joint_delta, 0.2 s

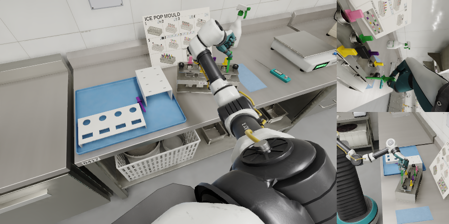R joints 33 40 72 -18 -84 6, 443 -677 1124, -43 -56 -71, 77 -63 3, 0, tips 16 36 125, 17 55 126, 7 44 67, -10 41 60, -22 40 54. Torso joints 457. Base. Head -35 52. Camera 53 -50 1553, 50 -36 -79, -58 -81 0

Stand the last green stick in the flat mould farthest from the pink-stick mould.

R493498497498507508501t500505499i501495499m500500500r500500500l501500499 B500500500 E500499
